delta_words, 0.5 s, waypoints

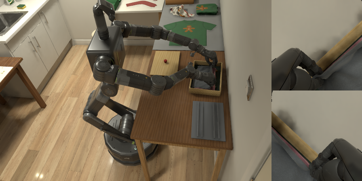R 380 1171 1124, 35 94 -2, 93 -35 -4, 0, tips 15 37 124, 23 45 124, 4 46 125, -10 43 56, -22 42 51. L 436 1171 1315, 31 94 -18, -81 35 47, 0, tips 15 -37 125, 24 -49 125, 6 -49 126, -10 -43 56, -22 -42 51. Base. Camera 1232, -10 72 69, 99 14 0

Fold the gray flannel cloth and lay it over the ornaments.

R right 10 down 11 near 3 tipright 1t503523490i498495497m501491494r500500500l500500500 L right 11 down 11 near 3 tipright 1t503476491i497510496m498513493r500500500l501501500 B500500500
